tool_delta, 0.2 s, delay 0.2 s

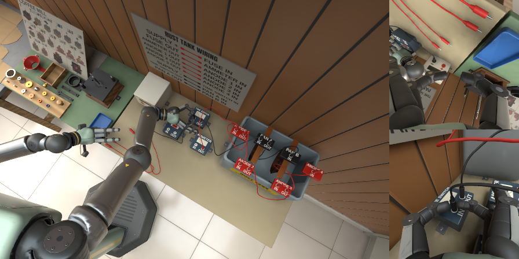R -9 1144 383, 96 29 1, 0 4 -100, 11, tips 0 -17 130, 23 79 145, 0 12 132, -23 79 144. L -444 1077 296, 45 77 45, -89 35 30, 22, tips 0 21 129, 23 -103 129, 0 -19 131, -23 -101 131. Base. Camera 1969, -1 96 27, 100 1 0

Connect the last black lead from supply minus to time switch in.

R501501500500500500513t500495499i500521487m500508498r500521487 L500500500500500500499t500500500i500500501m500500500r500498498 B500500500
